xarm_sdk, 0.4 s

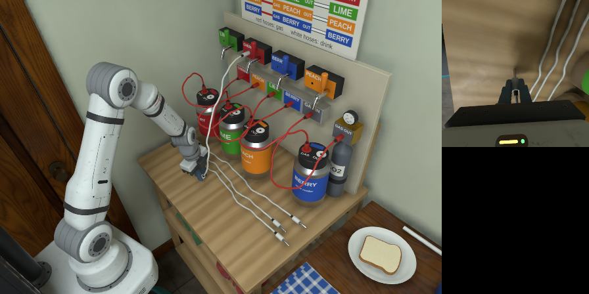R 528 -2 45, 12 -9 -99, 99 -1 12, 14. Base. Camera -83 -614 966, 57 47 -67, 56 -82 -9
arm.set_servo_cartesian([528.2, -2.4, 45.3, 172.9, 5.2, 89.0])
arm.set_gripper_position(112)
base.move(0.0, 0.0, 0.0)

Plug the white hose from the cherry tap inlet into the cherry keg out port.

arm.set_servo_cartesian([520.2, 5.4, 114.1, 173.3, 5.2, 87.5])
arm.set_gripper_position(4)
